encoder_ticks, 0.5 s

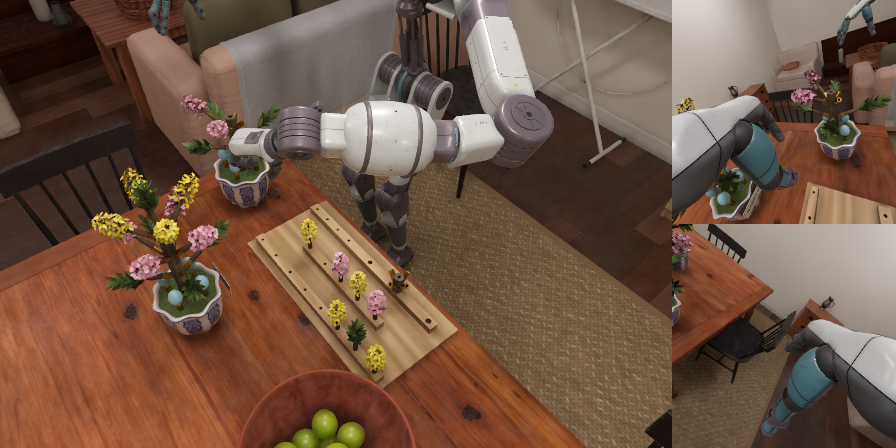R joints -23 67 43 129 65 -73 23, 469 -504 1114, 0 0 -100, 100 0 0, 119, tips 21 -14 152, 30 130 154, 6 130 155. L joints 70 55 -57 98 104 -61 -25, 675 188 1092, -12 -26 -96, -51 84 -16, 35, tips 22 -20 153, 21 -96 155, 8 -54 93. Torso joints 551. Base. Camera 1083 948 1866, -42 -50 -76, -75 66 -1
1784,2813,2540,3521,2788,1220,2315,119,21,-14,152,30,130,154,6,130,155,2845,2673,1395,3159,3235,1360,1768,35,22,-20,153,21,-96,155,8,-54,93,551,0,0,2048

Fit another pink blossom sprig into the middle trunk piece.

1783,2814,2539,3520,2787,1220,2315,119,21,-14,152,30,130,154,6,130,155,2797,2823,1344,3290,2991,1481,1919,35,21,-20,153,21,-96,155,8,-54,92,551,0,0,2048
